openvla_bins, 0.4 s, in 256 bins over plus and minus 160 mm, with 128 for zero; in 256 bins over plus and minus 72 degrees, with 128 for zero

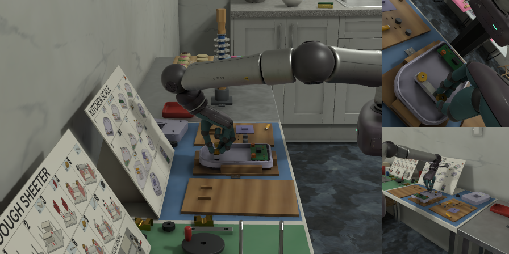R 71 58 1615, 1 94 34, 98 -8 19, 9, tips 14 33 124, 24 56 126, 7 59 125, -10 42 57, -22 42 51. Base. Camera 641, -2 -94 -33

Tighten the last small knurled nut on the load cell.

128 128 128 130 203 154 0 128 128 128 128 128 128 128 128 128 128 128 128 128 128 128 128 128 128
